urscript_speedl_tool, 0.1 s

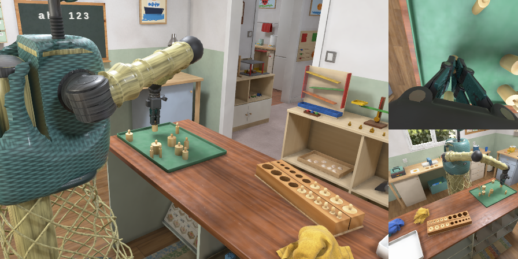R -209 633 1766, 0 100 0, 42 0 -91, 5. Base. Camera 727, 1 36 93, 100 -3 0

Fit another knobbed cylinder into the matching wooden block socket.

speedl(in_tool([0.079, 0.163, -0.131, 0.00, 0.00, 0.00]), a=5)
rq_move(255)
set_base([0.000, 0.000, 0.00])
